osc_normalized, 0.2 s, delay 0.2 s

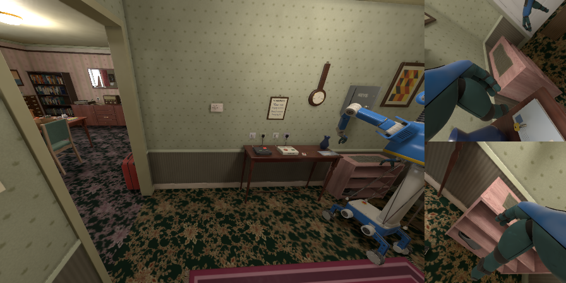R 212 -303 -27, -1 -4 -100, 98 -19 0, 96, tips 15 -12 123, 21 106 124, 4 106 125. L 514 73 174, 19 -14 -97, 4 99 -13, 30, tips 15 -24 124, 21 -69 125, 4 -69 125. Base. Camera -681 2005 838, 89 -22 -40, -22 -97 3

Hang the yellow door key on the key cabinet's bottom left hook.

[0.000, 0.000, 0.000, 0.000, 0.000, 0.000, -1.00, 0.000, 0.000, 0.000, 0.000, 0.000, 0.000, 0.000, 0.000, 0.000, -0.043, -0.001, -0.042, 0.086, 0.048, -0.158, 0.38, 0.000, 0.000, 0.000, 0.000, 0.000, 0.000, 0.000, 0.000, 0.000, 0.000, 0.000, 0.000]
